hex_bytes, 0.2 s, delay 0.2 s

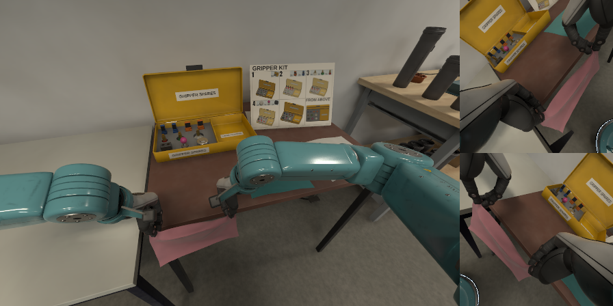R 1 423 243, 6 96 -28, -43 28 86, 0, tips 15 43 122, 22 55 125, 4 54 124. L -184 423 196, 8 96 -28, 4 -28 -96, 0, tips 16 -43 122, 22 -54 125, 4 -53 123. Base. Head -14 41. Camera 498, 0 66 75, 100 0 0

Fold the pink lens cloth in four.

800800800800800800FFF800800800800800800800800800800800800800800800FFF800800800800800800800800800800800800800800
